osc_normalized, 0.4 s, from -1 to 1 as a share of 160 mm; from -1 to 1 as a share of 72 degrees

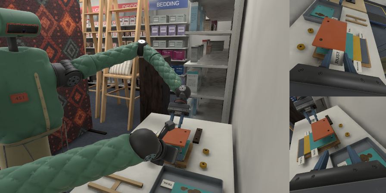R 824 213 128, -4 81 -59, 100 4 -1, 57. L 682 470 100, 22 -74 -64, -96 -28 0, 35. Camera 1125 -297 530, -61 73 -30, 77 64 -1

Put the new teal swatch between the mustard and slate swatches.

[0.031, -0.009, 0.008, 0.002, 0.001, -0.004, -0.04, 0.004, -0.006, -0.036, 0.000, 0.000, 0.000, 0.55]
